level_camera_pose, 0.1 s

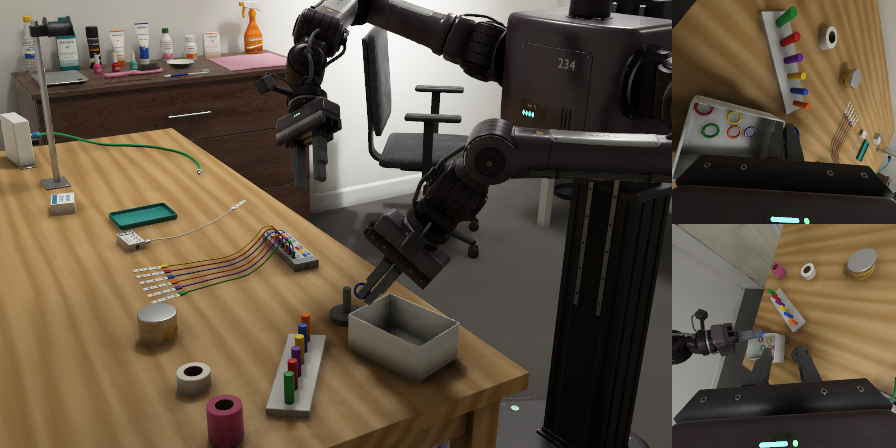R -42 397 1174, 5 73 -68, -71 50 49, 34. L 50 520 1007, -55 82 15, -73 -56 39, 3. Camera 626, 0 38 93, 100 0 0
R490599543505573432429550549034 L512630502445582515427444539003

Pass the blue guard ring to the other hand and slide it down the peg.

R488600538507562422427557539034 L510627502441576526429435528000
